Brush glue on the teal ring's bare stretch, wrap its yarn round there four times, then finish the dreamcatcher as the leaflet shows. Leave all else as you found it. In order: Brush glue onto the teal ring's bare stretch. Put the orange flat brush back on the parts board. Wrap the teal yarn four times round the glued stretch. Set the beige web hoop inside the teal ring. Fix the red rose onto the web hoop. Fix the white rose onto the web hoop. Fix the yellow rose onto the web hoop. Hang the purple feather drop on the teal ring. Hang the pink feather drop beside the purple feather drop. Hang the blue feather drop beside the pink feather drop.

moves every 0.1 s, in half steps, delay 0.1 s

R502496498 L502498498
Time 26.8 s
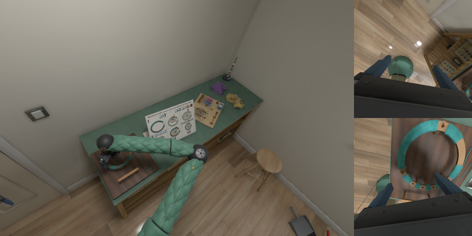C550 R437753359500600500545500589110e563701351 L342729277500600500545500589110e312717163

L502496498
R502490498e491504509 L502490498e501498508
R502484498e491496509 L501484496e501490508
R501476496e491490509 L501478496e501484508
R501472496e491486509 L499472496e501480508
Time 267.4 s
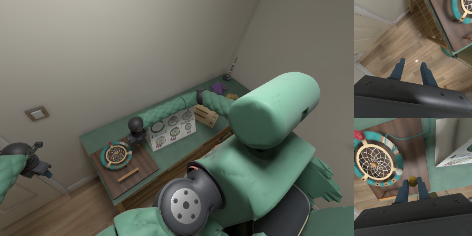C550 R470742383501600500578499562023e573686456 L375717320500600500598500481042e407624202

R414500441e403508443
R414502438e402506437
R415502440e409504435
R417502441e411500432
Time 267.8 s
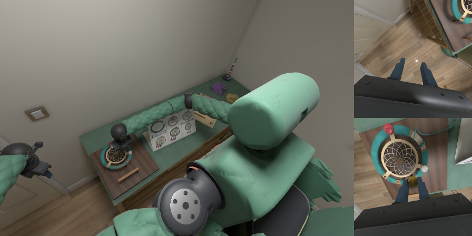C550 R451743370501600500578499562023e553688444 L375717320500600500598500481042e407624202

R423504446
R437508457
R456512469
R473516479
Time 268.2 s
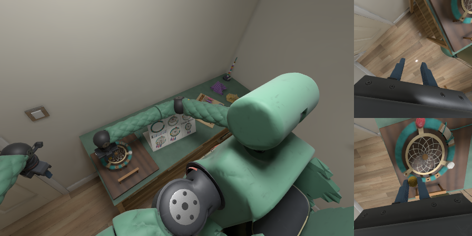C550 R433745358501600500578499562023e537688431 L375717320500600500598500481042e407624202

R489522491
R500528497
R504524498
R503514500
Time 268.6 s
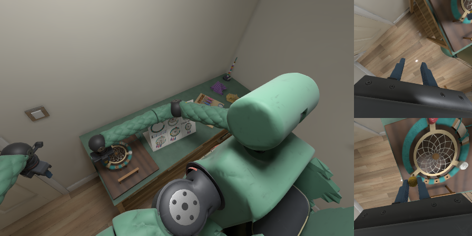C550 R429750355500600500578500562023e534690427 L375717320500600500598500481042e407624202

R503504500
hold
hold
R503498500
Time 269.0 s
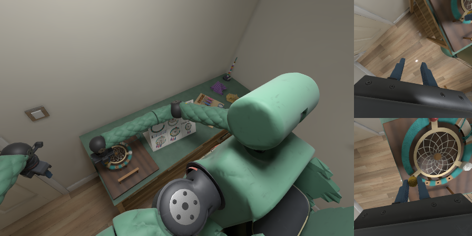C550 R429753355500600500578500562023e535691426 L375717320500600500598500481042e407624202

hold
hold
hold
hold
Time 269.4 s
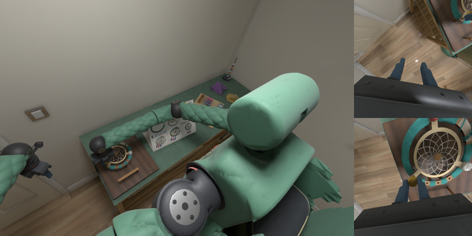C550 R429753355500600500578500562023e535691426 L375717320500600500598500481042e407624202

hold
R504496501
R506496502
hold
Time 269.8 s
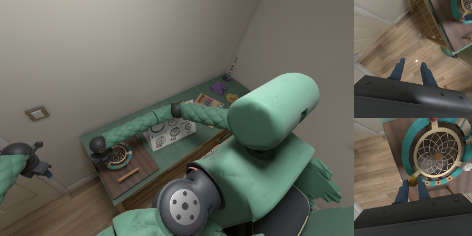C550 R429753355500600500578500562023e535691426 L375717320500600500598500481042e407624202

R503496500
hold
R504498498e489494491
R506512495e490500490
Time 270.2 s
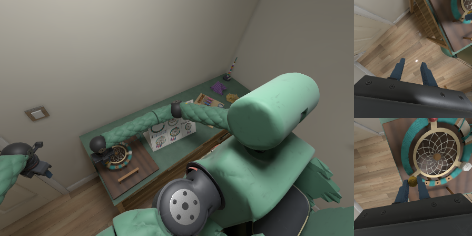C550 R430753356500600500578500562023e535691426 L375717320500600500598500481042e407624202

R508526493
R507530490
R506524492
R505520496
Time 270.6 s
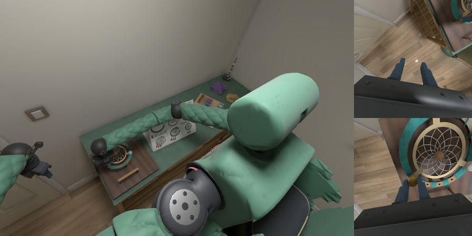C550 R430758354500600500578500562023e535693425 L375717320500600500598500481042e407624202

R503516500
R503514500
R503512500
R503506500
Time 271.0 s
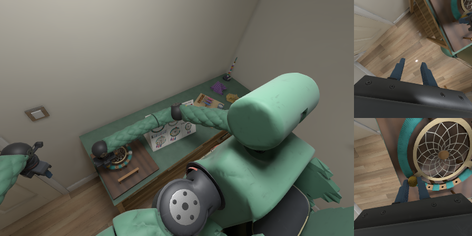C550 R431762354500600500578500562023e536695424 L375717320500600500598500481042e407624202

hold
hold
R503498500
R503496500
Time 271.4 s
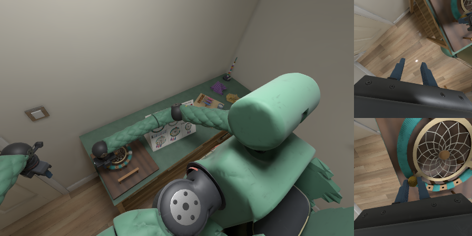C550 R431763354500600500578500562023e536695424 L375717320500600500598500481042e407624203

R503494500
hold
hold
hold
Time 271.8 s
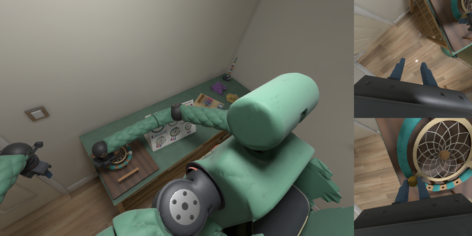C550 R431763354500600500578500562023e536695424 L375717320500600500598500481042e407624202

hold
R503496500500500500515
hold
hold
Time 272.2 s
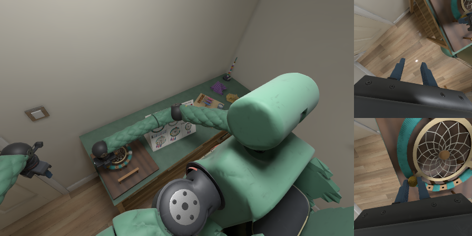C550 R431763354500600500578500562023e536695424 L375717320500600500598500481042e407624202

hold
R503498500
hold
hold
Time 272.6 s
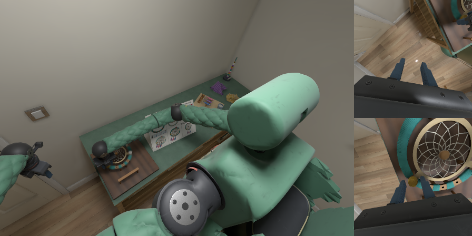C550 R430763354500600500578500562038e536695424 L375717320500600500598500481042e407624202

hold
R506462502
R513430510500500500490e494470518
R531424532500498500500e511466539
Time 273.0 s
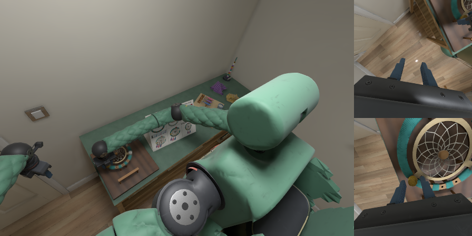C550 R431760354500600500578500562038e536694425 L375717320500600500598500481042e407624202

R551430555500496500500e533470556
R563438569500496500500e548474562
R565440570500496500500e551472562
R565442570500496500500e552472557
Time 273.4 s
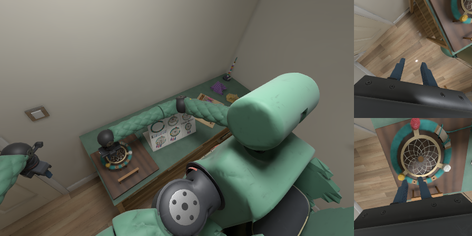C550 R440745364500600500577500564028e544688438 L375717320500600500598500481042e407624203

R564444567e554472554
R563442569501496498500
R563442569500496497500
R563444569498496499500
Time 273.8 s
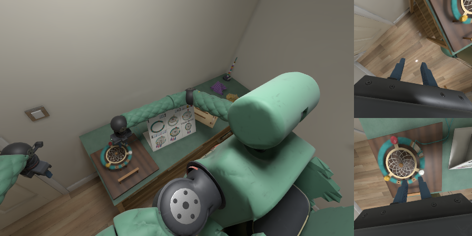C550 R453733379499600501575500566028e558681451 L375717320500600500598500481042e407624202

R565444570500496500500
R566446571500496500500e563462546
R568448572501496498500
R567452574501496498500
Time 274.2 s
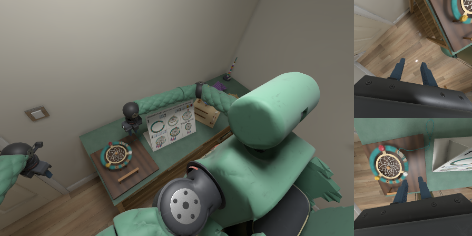C550 R467721395499600500573501568028e574674463 L375717320500600500598500481042e407624202

R568456572498496499500
R569462574498496499500
R570466576500496500500
R571472575501496498500e580468524
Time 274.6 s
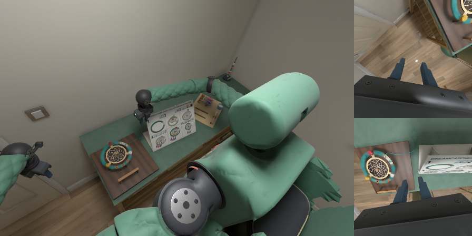C550 R481712411500600500571500571028e593667471 L375717320500600500598500481042e407624202

R573476576501496498500e583466521
R573478579500496500500
R573482579500496500500
R576488581500496500500
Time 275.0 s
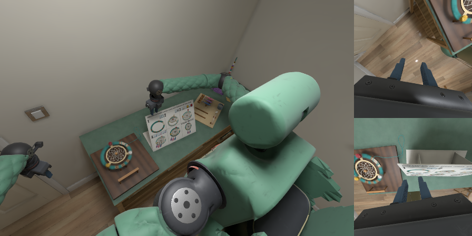C550 R496707428500600500568500573028e614660476 L375717320500600500598500481042e407624202

R573494579500496500500
R573496582500496500500e584476499
R573498579501494498500
R576498581501494498500
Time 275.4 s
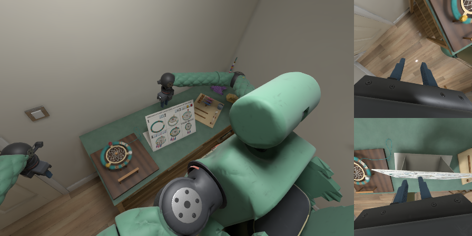C550 R512705446499600500566501575028e635655476 L375717320500600500598500481042e407624202

R573500579500496500500
R573500579500496500500
R575502580500496500500
R573504579500496500500e561478486
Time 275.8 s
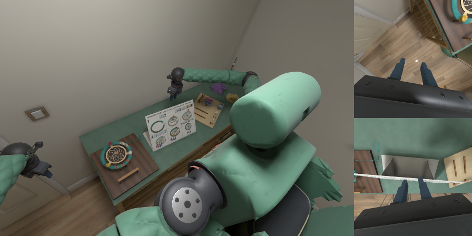C550 R528706464500600500563500578028e654651474 L375717320500600500598500481042e407624202

R575506580500496500500
R573510579500496500500
R573516579501496498500
R573520579503496500500
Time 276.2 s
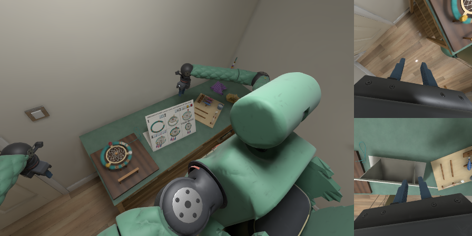C550 R543707481500600499560501580028e670646469 L375717320500600500598500481042e407624202

R573524576502496501500
R571528575500496500500e531494486
R571532575500496500500e524494488
R567536574502496501500e517500491
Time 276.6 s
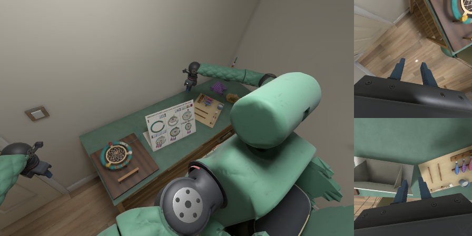C550 R558713498500600500558500582028e680644465 L375717320500600500598500481042e407624202

R569542574500496500500e513502493
R565546570500496500500
R565548570503496500500
R564550567503496500500
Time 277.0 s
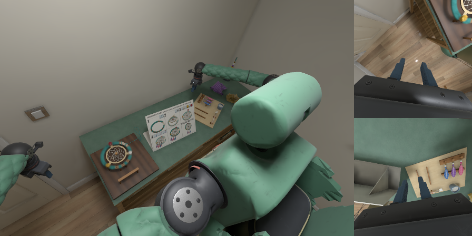C550 R573723515500600499555501583028e686644462 L375717320500600500598500481042e407624202

R561552565502496501500
R563554566500496500500
R561554565500496500500
R562554568503496500500
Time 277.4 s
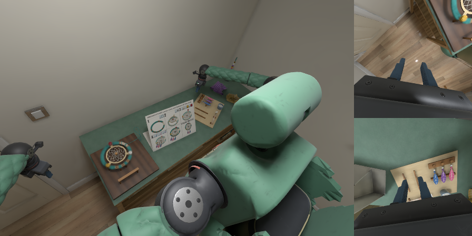C550 R586735530500600499553501585028e688646460 L375717320500600500598500481042e407624202

R561554565503496500500e477518510
R560554564e470522512
R560554566502496501500e467526513
R558558562
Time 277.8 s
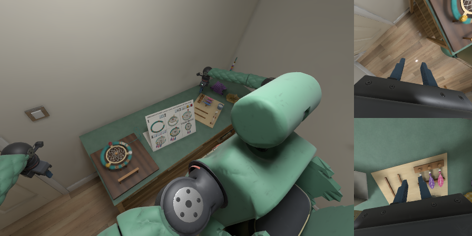C550 R599747545500600500550500586028e685650461 L375717320500600500598500481042e407624202

R551560555501496498500
R534560534501498498500
R513556513
R504544501
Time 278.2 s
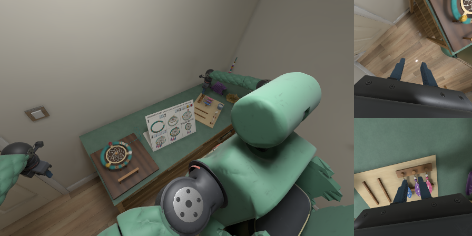C550 R610761557500600499548501588028e680656463 L375716320500600500598500481042e407624202

R500526497
hold
R502500497
hold
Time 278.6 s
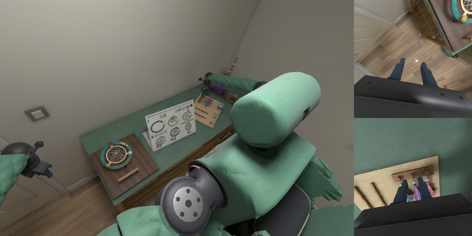C550 R610768557500600500548500588028e677659463 L375717320500600500598500481042e407624202

R501498498
hold
hold
R500496497
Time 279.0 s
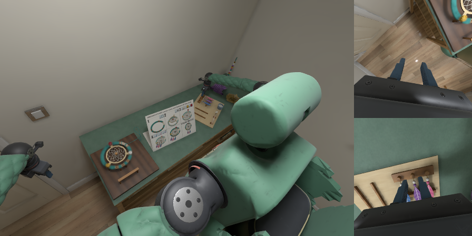C550 R610768557500600500548500588028e677659463 L375716320500600500598500481042e407624202

hold
R500498497
hold
hold
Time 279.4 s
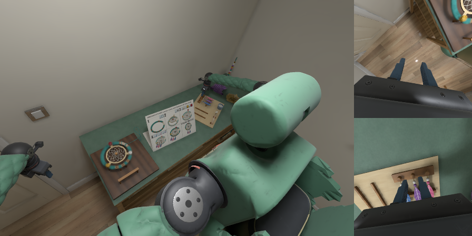C550 R610768557500600500548500588028e677659463 L375717320500600500598500481042e407624202

R501496498
R502510497500498500500
R504536495500494500500
R501548496500494500500
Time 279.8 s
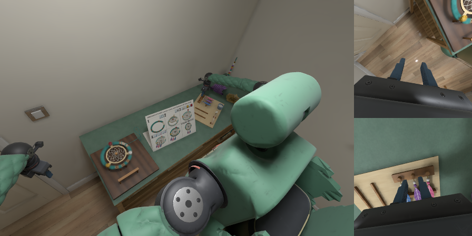C550 R610769557500600500547500588028e677660463 L375716320500600500598500481042e407624202

R500540497e465526506
R501522498e472516506
R502508497e481508505
hold
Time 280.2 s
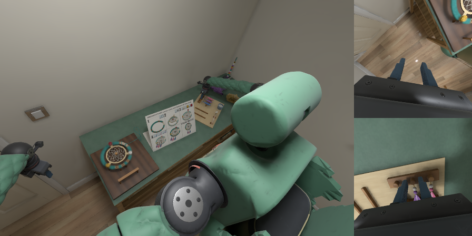C550 R610778557500600500545500589028e673664463 L375716320500600500598500481042e407624202

hold
R501496498500500500472
hold
hold
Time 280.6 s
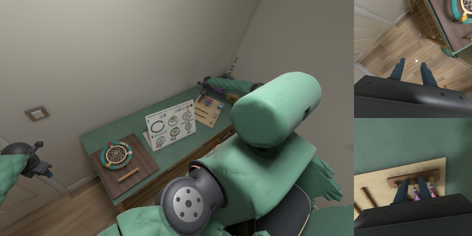C550 R610778556500600500545500589026e673664463 L375716320500600500598500481042e407624202

hold
hold
hold
hold
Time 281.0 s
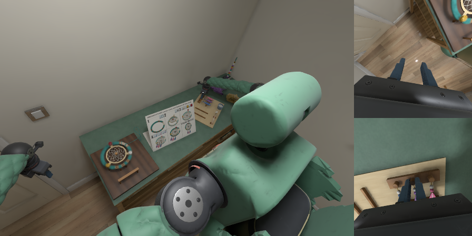C550 R610779557500600500545500589012e673664463 L375717320500600500598500481042e407624202

hold
hold
hold
R501482496
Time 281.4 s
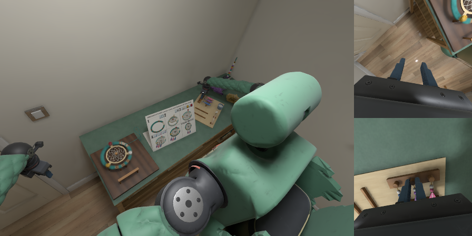C550 R610778557500600500545500589012e673664463 L375716320500600500598500481042e407624202

R502466497
R501446498
R500430493
R499424469
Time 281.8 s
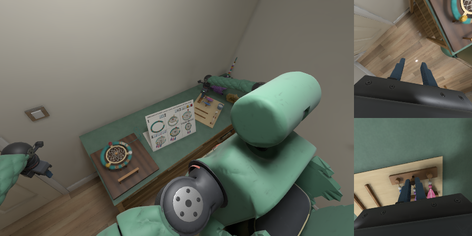C550 R610772556500600500545500589012e676661463 L375717320500600500598500481042e407624202

R501432440
R500454412500502500500
R499480393499504502500
R500496389499504502500e541478479
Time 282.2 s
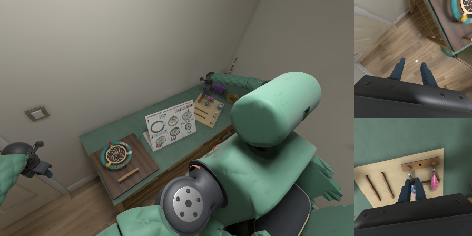C550 R610759545500600501546499589012e689652458 L375716320500600500598500481042e407624202

R498498388
R497496389497504500500
R498498385497504500500
R498496388
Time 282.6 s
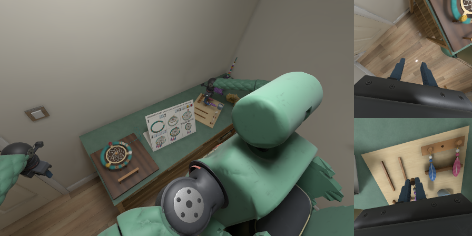C550 R610758521500600501548499588012e700646452 L375717320500600500598500481042e407624203

R498496388500504500500
R498496388
R494496387499504502500
R487496389497504500500
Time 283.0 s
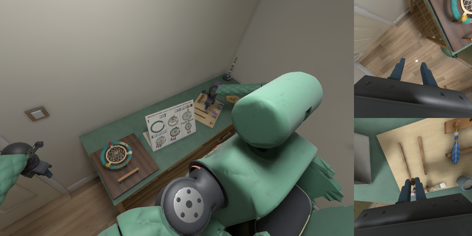C550 R609757497500600501550499586012e708641446 L375716320500600500598500481042e407624203

R480496391497504500500
R473496391500504500500
R465494395500504500500
R453494398500504500500e479520517
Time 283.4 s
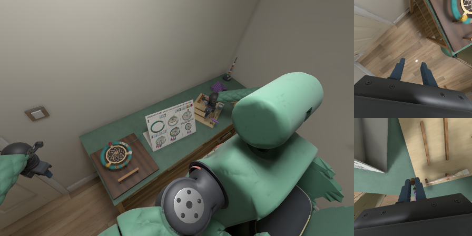C550 R605757473500600501553499585012e711640443 L375717320500600500598500481042e407624203

R446494403499506502500
R439492412499506502500
R432494415498504499500
R423496420498504499500
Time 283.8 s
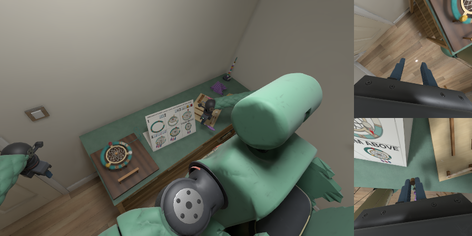C550 R593755452500600501557500582012e707645447 L375717320500600500598500481042e407624203

R417494428500506500500
R413494436500506500500
R410494436499504502500e411564537
R412494440499504502500e405560535
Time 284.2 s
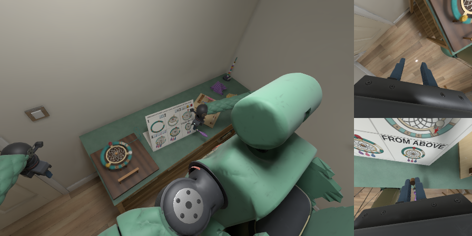C550 R574755436500600500560500580012e692659454 L375717320500600500598500481042e407624203

R411492442500506500500e400562532
R410494440500506500500
R411492442500504500500
R410494440500504500500
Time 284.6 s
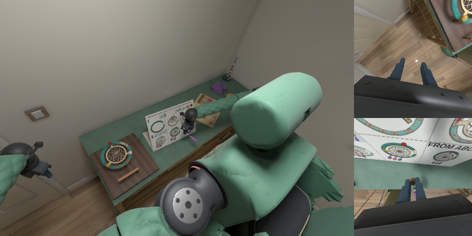C550 R554754423500600500563500578012e672672460 L375717320500600500598500481042e407624203

R411494442500506503500e386556511
R411494442500506503500e384552507
R411492442500506500500e380550501
R410492440500504500500e377548496
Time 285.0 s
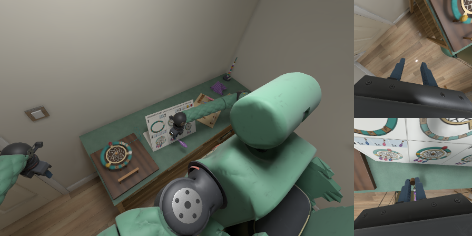C550 R534753410500600500566500575012e648685463 L375717320500600500598500481042e407624203

R411492442499504502500e382544490
R411494442499506502500e382542483
R410492440502506501500e379538477
R411492442502504501500e381532474
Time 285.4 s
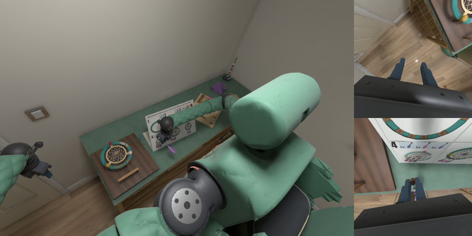C550 R513752397500600500569500572012e622695460 L375717320500600500598500481042e407624202

R412494440499504502500e385530469
R412494440499506502500e388526465
R411492442502506501500
R413492443502504501500
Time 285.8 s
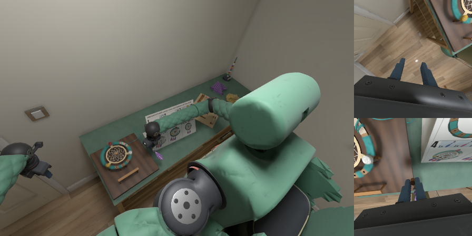C550 R493751384500600500572500569012e598701454 L375717320500600500598500481042e407624202

R410492440499504502500
R410492440499506502500e392510450
R411492442500506500500e393504448
R410490440502506501500e394502444
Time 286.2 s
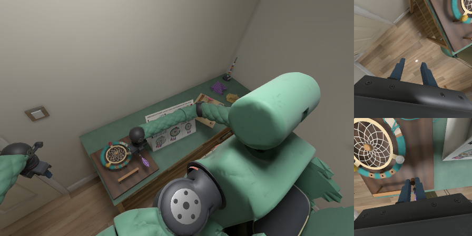C550 R473750371500600500575500567012e576705444 L375717320500600500598500481042e407624202

R411492442500504503500e400500440
R417494447500504503500e410498440
R430498454499504502500e424498444
R447506464499504502500
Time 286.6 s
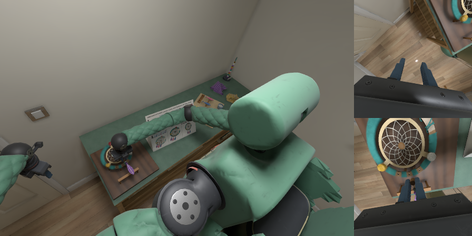C550 R453749359500600500577500564012e556705432 L375717320500600500598500481042e407624202

R467514477
R487524490
R500528497
R503524500
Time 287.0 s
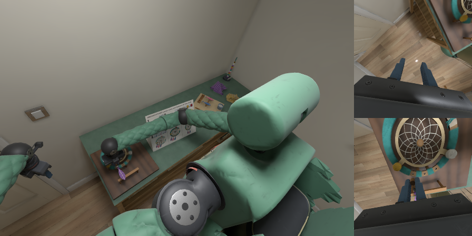C550 R444752353500600500578500562012e548706425 L375717320500600500598500481042e407624203

R503514500
R503506500
hold
hold
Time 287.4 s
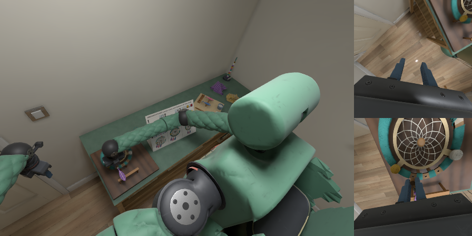C550 R444757353500600500578500562012e549708424 L375717320500600500598500481042e407624202

hold
hold
hold
hold
